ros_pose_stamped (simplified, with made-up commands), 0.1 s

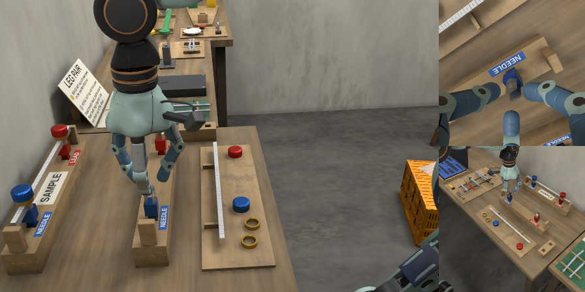R 596 -49 118, 1 0 -100, 96 28 1, 27, tips 0 -22 147, 18 11 146, -19 11 146. Camera 617 491 477, -21 -84 -50, -97 26 -3
pose: {position: {x: 0.5956, y: -0.0485, z: 0.1179}, orientation: {x: 0.600, y: 0.800, z: 0.004, w: 0.003}}
gripper: {position: 0.0272}
thumb: {thumb_x: 0.0000, thumb_y: -0.0218, thumb_z: 0.1466}
index: {index_x: 0.0183, index_y: 0.0107, index_z: 0.1464}
middle: {middle_x: -0.0191, middle_y: 0.0105, middle_z: 0.1465}

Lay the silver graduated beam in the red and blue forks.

pose: {position: {x: 0.5797, y: -0.0602, z: 0.1259}, orientation: {x: 0.631, y: 0.776, z: 0.004, w: 0.003}}
gripper: {position: 0.0242}
thumb: {thumb_x: 0.0000, thumb_y: -0.0208, thumb_z: 0.1466}
index: {index_x: 0.0183, index_y: 0.0107, index_z: 0.1474}
middle: {middle_x: -0.0181, middle_y: 0.0105, middle_z: 0.1465}
